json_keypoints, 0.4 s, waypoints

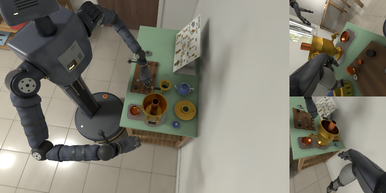R 519 -171 268, 0 0 -100, 46 89 0, 96, tips 15 -12 123, 21 106 124, 4 106 125, -13 107 122, -28 104 102. L 379 305 118, 43 18 -89, -38 92 0, 29, tips 15 -16 124, 15 -75 125, 6 -44 73, -10 -40 65, -21 -39 59. Base. Camera 675 -268 1313, -20 35 -92, 85 52 1
{"right": {"points": [519.1, -171.1, 388.3, 492.7, -222.8, 268.3, 545.8, -119.7, 268.2], "thumb": [15.0, -12.1, 123.0], "index": [21.1, 105.7, 124.2], "middle": [4.0, 106.3, 125.3], "ring": [-12.5, 106.7, 121.6], "little": [-28.2, 104.4, 102.2]}, "left": {"points": [327.3, 284.3, 224.6, 369.4, 327.9, 118.2, 388.0, 282.7, 118.2], "thumb": [15.2, -15.6, 124.3], "index": [15.2, -75.4, 125.2], "middle": [6.1, -43.6, 73.2], "ring": [-10.2, -40.1, 65.2], "little": [-21.1, -39.0, 59.0]}, "base": [0.0, 0.0, 0.000]}

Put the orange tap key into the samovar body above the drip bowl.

{"right": {"points": [520.0, -171.4, 387.7, 493.6, -223.2, 267.7, 546.7, -120.0, 267.6], "thumb": [14.9, -12.0, 123.1], "index": [21.1, 105.6, 124.3], "ring": [-12.6, 106.7, 121.6]}, "left": {"points": [327.4, 284.0, 216.4, 368.8, 329.9, 110.2, 389.0, 280.9, 110.1], "thumb": [15.1, -13.4, 124.4], "index": [15.4, -80.0, 125.0], "middle": [6.1, -43.6, 74.2], "ring": [-9.9, -40.2, 65.9], "little": [-21.0, -39.0, 59.6]}, "base": [-0.1, 0.0, 0.000]}
